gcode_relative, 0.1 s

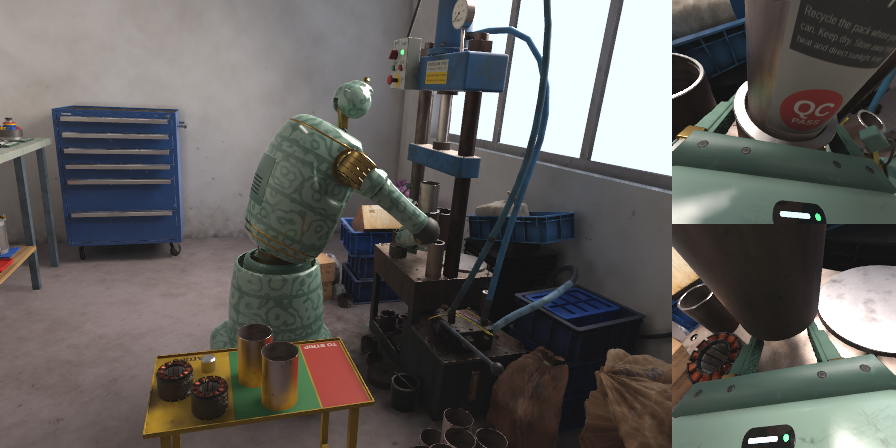R 658 67 509, 69 56 -46, 63 -78 1, 61. L 696 88 643, 72 -61 -33, -65 -76 -1, 106. Base. Camera -397 -1533 1141, 36 89 -28, 93 -36 5

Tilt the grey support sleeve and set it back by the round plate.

T1 G91 G1 X-0.4 Y0.1 Z-10.2 A0.0 B0.0 C0.0 S60.0
T2 G91 G1 X0.0 Y0.2 Z-10.1 A-0.1 B0.1 C0.1 S96.3
